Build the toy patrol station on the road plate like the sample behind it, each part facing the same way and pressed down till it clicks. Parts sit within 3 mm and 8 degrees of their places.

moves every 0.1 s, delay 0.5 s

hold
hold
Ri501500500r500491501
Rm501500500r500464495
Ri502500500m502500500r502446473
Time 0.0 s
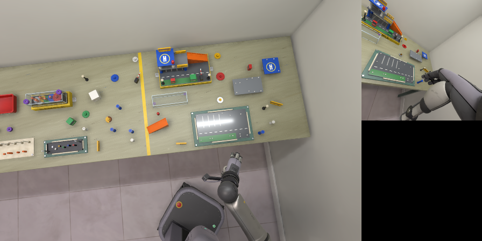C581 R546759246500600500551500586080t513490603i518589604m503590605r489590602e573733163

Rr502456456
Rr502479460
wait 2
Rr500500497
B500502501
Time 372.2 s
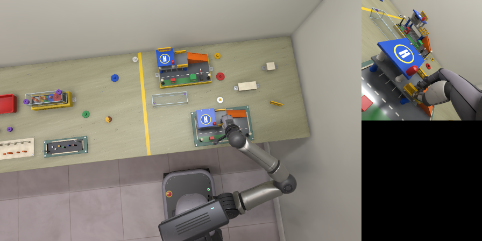C581 R549801296499600500489500599001t513532604i519545606m506545605r492536546e610772225

R500499498504501502500
R500499499504501502500t501516494i499491496m498492496
R500500499504501502500
R499501499503501502500
R499502499503501502500
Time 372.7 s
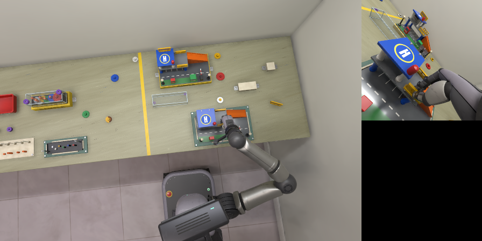C581 R549801296499600502489498599001t513532604i519545606m506545605r492536546e611773224

R499502499t502516494i497493498
R500502499
R499504499
R499505500t502516494i498490496m500493497
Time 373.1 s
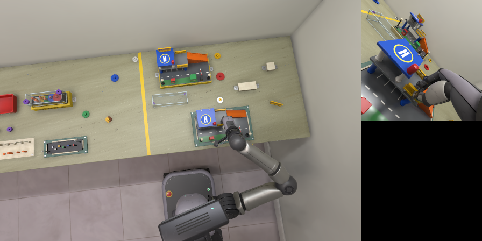C581 R550801295496600507491493599001t513531604i521544606m505545605r492536546e612774223

R499505500
R499504500
hold
Ri497492497m499492496
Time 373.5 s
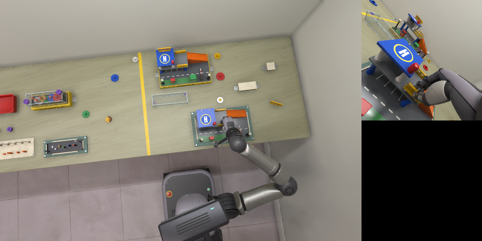C581 R550802295495599509492490599001t513532604i520545606m505545605r492536546e613776222

hold
hold
R500502499t503525488i496487494m498488493r500500501
R500504500t505534481i494482491m498483490
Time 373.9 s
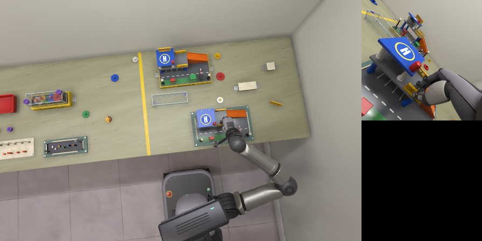C581 R550804295495599510492490599001t513531604i522544606m506545606r492536546e613776222

R500507500t505534480
R500509500
R500512500i493482491
R500512501i494482491m499485491
R500513501
R500513501
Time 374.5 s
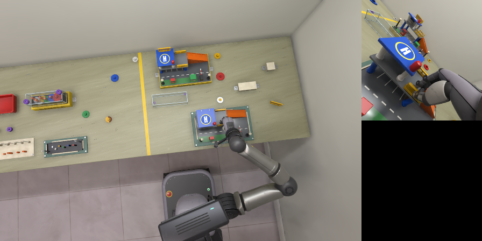C581 R550804295495599510492490599000t513532604i521544606m505545605r492536547e613777222

R500514501
hold
hold
R500509501
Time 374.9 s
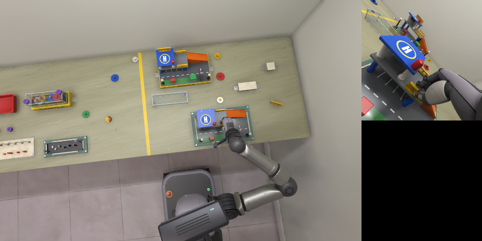C581 R550805295495599511491488599000t514534604i521543606m505544604r492536547e613777222

R500505500
R499502500
R499500499t503525487i495486493m499488494
R499499499t501509497i498495498m500496498
Rt500499500i499501500m500501500
Rt501498500i499502500m501502500
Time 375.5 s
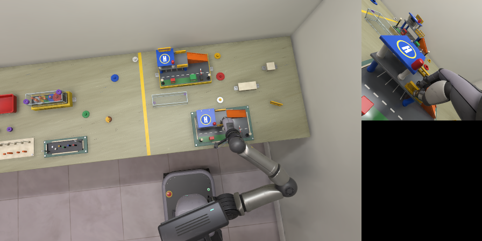C581 R550805295495599511491489599000t514534604i521544606m505544604r492536547e613778222

Rt500497500i500503500m500503500
Rt500497500i500504500m500503500
Rt499492500i499511499m500509500r500499503
Rt499494500i499508499r500499504
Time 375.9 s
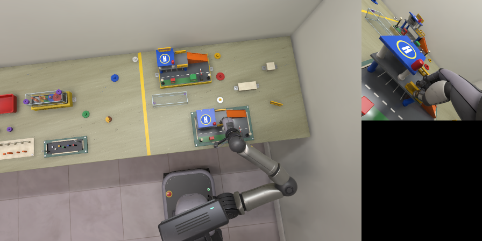C581 R550805295495599510492490599000t514533604i522544606m505544604r492536547e613777222

Rm500505501r500499504
Ri499501500m500501501r500499505
R500498500r500499504
R503490501r500499503
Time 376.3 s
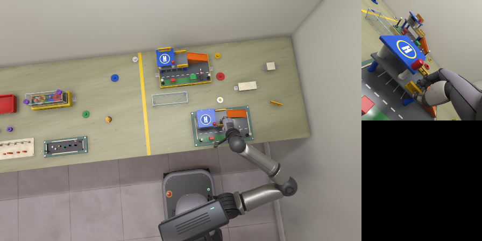C581 R550805295495599509492490599006t514529604i521548606m505549604r492536547e613777222

R509481504500501500500
R524481511499504500500r500500501
R540487518498506499500
R552496523498508499500
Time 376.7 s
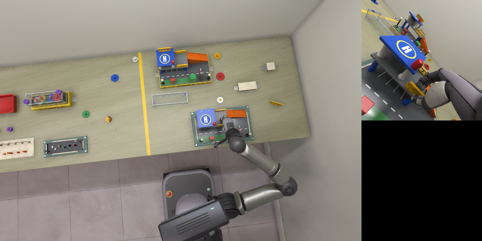C581 R550805295495599509492490599018t513524604i520555605m505555605r492534553e613777222

R556503524498508498500t500498500i500502500m500502500
R557508524498508498500
R557510524498508498500
R557511525498509499500
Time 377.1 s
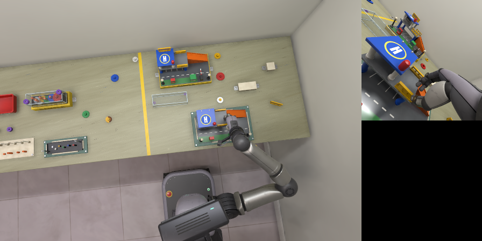C581 R558799298495600508495491600018t513524604i520555605m505555605r492534555e614777220

R557511525498509499500
R557511525498508498500e498503507
R557510525498508498500
R557511525498508499500
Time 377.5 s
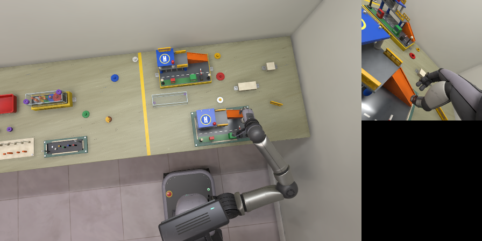C581 R576801306497600506504494600021t513523604i520557605m505556605r492534555e615780219

R557511524499509499500
R555512524499508499500
R552514523499508498500
R542515518499506499500
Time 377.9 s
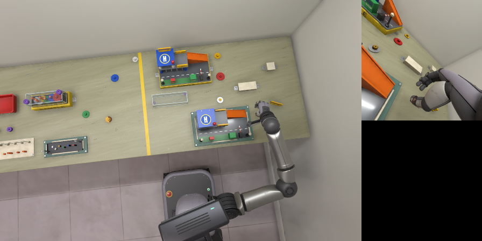C581 R597805315499600503514497599022t513522604i520557605m505557605r492534555e615781220

R530516513499505499500
R516515507
R506512503
R501507500
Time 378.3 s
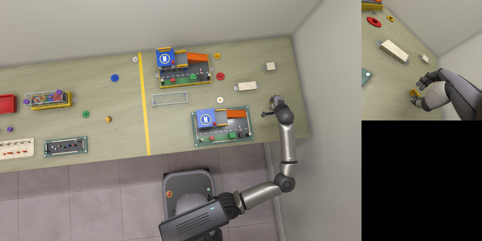C581 R620810324499600501525500597022t513522604i520557605m505557605r492534555e611779228

hold
hold
hold
R498506499
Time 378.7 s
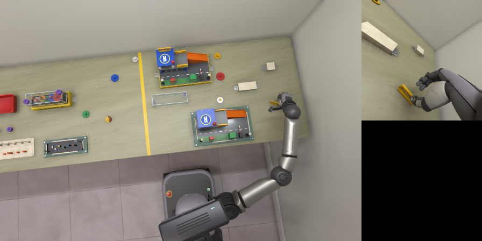C581 R628816328500600499529501596022t513522604i520557605m505557605r492534555e608779232

R498512499501499500500t500503500i500496500m500496500
R499516499t500504500m500495500
R499515499i500495500m500495500
R499510499t500503500i500495500m500495500
Rt500503500i500495500m500495500
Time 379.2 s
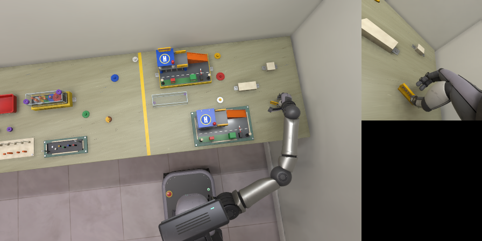C581 R628817328500600500529500596022t513522604i520557605m505557605r492534555e609779232

Ri500495500m500495500
Rt500503501i500495500m500494500
Rt500503501i500495500m500494500
Rt500504500i500495500
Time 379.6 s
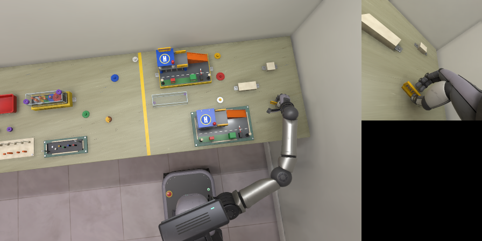C581 R628823328500600500528500596014t513526604i520552605m505552605r492534555e610781231

Rt500504500i500496500
Rt500507498i499497499m500497498r500500499
Rt501513495i498495497m499495496r500500498
Rt502518493i498493496m499493495
